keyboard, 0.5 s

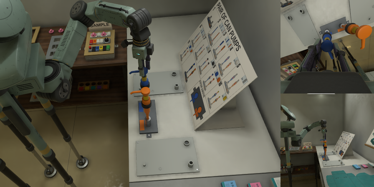R -39 766 781, 0 100 -1, -31 0 -95, 36. Base. Camera 1053, -5 77 64, 100 7 0

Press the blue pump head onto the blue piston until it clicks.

> d1 f12 w1 x16
